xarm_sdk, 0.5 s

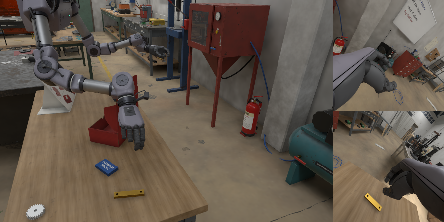R 433 -712 981, 1 -18 -98, 24 -96 17, 15, tips 15 32 124, 22 62 125, 5 62 125, -11 40 66, -27 37 59. L 631 177 1078, 27 -93 -26, -96 -29 1, 44, tips 15 -17 124, 23 -76 125, 5 -76 125, -11 -40 66, -27 -38 60. Base. Camera 442 -1378 1447, 12 88 -45, 99 -13 1
right.set_servo_cartesian([433.1, -711.6, 980.5, 170.0, 2.1, 13.4])
right.set_gripper_position(131)
right.move_thumb(14.7, 31.8, 124.3)
right.move_index(21.7, 61.6, 125.4)
right.move_middle(5.0, 61.6, 125.0)
right.move_ring(-11.3, 40.0, 66.2)
right.move_little(-27.0, 37.5, 59.4)
left.set_servo_cartesian([630.7, 176.7, 1077.6, 177.5, -75.0, -70.9])
left.set_gripper_position(389)
left.move_thumb(15.4, -17.3, 124.2)
left.move_index(23.1, -76.3, 125.2)
left.move_middle(5.0, -76.2, 125.4)
left.move_ring(-11.3, -39.8, 65.8)
left.move_little(-27.1, -37.8, 59.5)
base.move(0.0, 0.0, 0.0)

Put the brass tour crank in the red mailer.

right.set_servo_cartesian([401.3, -750.8, 953.2, 175.5, -0.2, 8.5])
right.set_gripper_position(132)
right.move_thumb(14.6, 31.7, 124.3)
right.move_index(21.8, 61.5, 125.5)
right.move_middle(5.0, 61.3, 124.9)
right.move_ring(-11.5, 39.9, 65.9)
right.move_little(-27.3, 37.5, 59.0)
left.set_servo_cartesian([630.8, 176.8, 1077.6, 177.6, -75.0, -71.0])
left.set_gripper_position(387)
left.move_thumb(15.3, -17.0, 124.2)
left.move_index(22.7, -76.7, 125.3)
left.move_ring(-11.5, -39.8, 65.9)
left.move_little(-27.4, -37.9, 58.7)
